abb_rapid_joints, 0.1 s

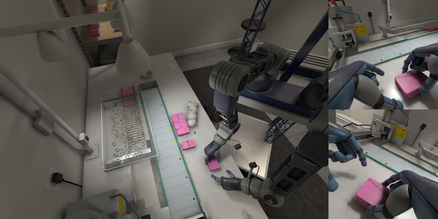R joints 22 70 12 130 6 -64 28, 622 -187 24, 32 32 -89, 70 -71 0, 32, tips 12 9 105, 13 68 105, 5 37 53, -9 36 48. L joints -15 74 -5 86 -87 -54 81, 673 -133 47, -46 -46 -75, -71 71 0, 45, tips 13 0 105, 13 -78 105, 5 -36 62, -8 -33 56. Torso joints 621. Camera 966 -238 839, -51 -33 -79, -49 87 -5
T_ROB_R: MoveAbsJ [21.7,69.7,11.6,130.2,6.0,-64.4,27.6], vmax, fine, tool0;
T_ROB_R: g_MoveTo 31.6;
T_ROB_R: Set_thumb [12.4,8.7,104.6];
T_ROB_R: Set_index [12.9,68.3,105.5];
T_ROB_R: Set_middle [5.1,37.4,53.3];
T_ROB_R: Set_ring [-8.5,35.5,47.6];
T_ROB_L: MoveAbsJ [-15.1,73.8,-5.3,86.5,-86.7,-54.3,80.6], vmax, fine, tool0;
T_ROB_L: g_MoveTo 44.5;
T_ROB_L: Set_thumb [12.8,-0.1,104.8];
T_ROB_L: Set_index [13.1,-78.0,105.4];
T_ROB_L: Set_middle [5.2,-36.4,62.4];
T_ROB_L: Set_ring [-8.3,-33.4,55.5];
Set_torso [621.0];

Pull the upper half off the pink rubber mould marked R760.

T_ROB_R: g_MoveTo 16.4;
T_ROB_R: Set_thumb [13.5,25.2,102.6];
T_ROB_R: Set_index [14.6,51.3,102.5];
T_ROB_R: Set_middle [5.1,37.5,53.3];
T_ROB_R: Set_ring [-8.5,34.8,48.1];
T_ROB_L: MoveAbsJ [-16.5,75.4,-3.8,87.4,-83.7,-52.3,77.5], vmax, fine, tool0;
T_ROB_L: g_MoveTo 44.6;
T_ROB_L: Set_thumb [12.9,0.2,104.8];
T_ROB_L: Set_index [13.1,-78.1,105.4];
T_ROB_L: Set_middle [5.0,-36.4,62.9];
T_ROB_L: Set_ring [-8.4,-33.3,55.5];
